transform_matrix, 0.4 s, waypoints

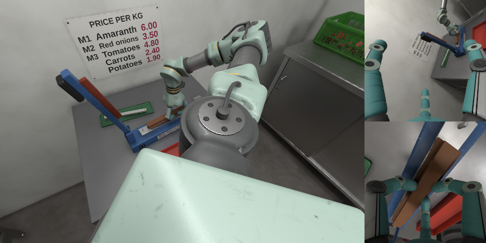R 242 -577 86, 0 0 -100, -79 61 0, 29, tips 0 -25 133, 18 11 132, -18 11 131. L 459 45 443, -9 -99 -7, -91 11 -41, 142, tips 0 82 147, 71 -41 147, -71 -41 147. Base. Head -73 51. Camera 48 -75 690, 19 -60 -77, -95 -30 0
right matrix: -0.614 -0.789 0.003 0.242 -0.789 0.614 0.000 -0.577 -0.002 -0.003 -1.000 0.086; gripper: 0.029; thumb: 0.000 -0.025 0.133; index: 0.018 0.011 0.132; middle: -0.018 0.011 0.131
left matrix: -0.413 -0.906 -0.092 0.459 -0.027 0.113 -0.993 0.045 0.910 -0.408 -0.071 0.443; gripper: 0.142; thumb: 0.000 0.082 0.147; index: 0.071 -0.041 0.147; middle: -0.071 -0.041 0.147
base: 0.000 0.000 0.000
head: -1.267 0.884

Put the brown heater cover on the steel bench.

right matrix: -0.539 -0.843 0.004 0.254 -0.843 0.539 0.001 -0.630 -0.003 -0.003 -1.000 0.117; gripper: 0.015; thumb: 0.000 -0.022 0.131; index: 0.016 0.009 0.130; middle: -0.016 0.009 0.130
left matrix: -0.414 -0.906 -0.092 0.458 -0.026 0.113 -0.993 0.045 0.910 -0.409 -0.070 0.444
